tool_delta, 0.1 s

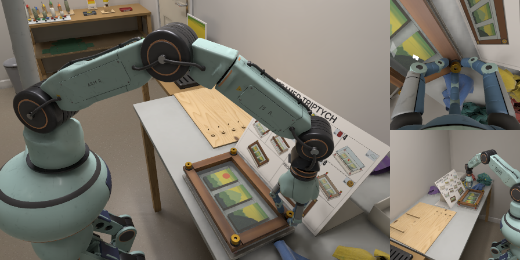R 248 604 452, 0 100 0, 81 0 -58, 28, tips 0 -22 147, 19 11 147, -19 11 147. Base. Camera 1478, 0 59 81, 100 1 0

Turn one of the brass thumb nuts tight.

R499500500500500442500t500501500i499500500m500500500 B500500500
